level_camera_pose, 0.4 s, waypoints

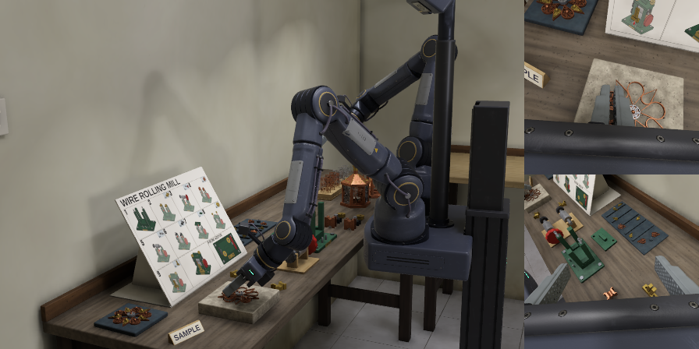R 224 393 2168, -66 61 -44, -50 9 86, 110. L -92 612 1451, -69 69 22, 30 -1 95, 5. Camera 670, 0 22 98, 100 2 0
R556598792434561456450509586110 L477653613431569522530499595005

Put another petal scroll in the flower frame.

R556598792434561455450509586110 L477655613431569522530499595005
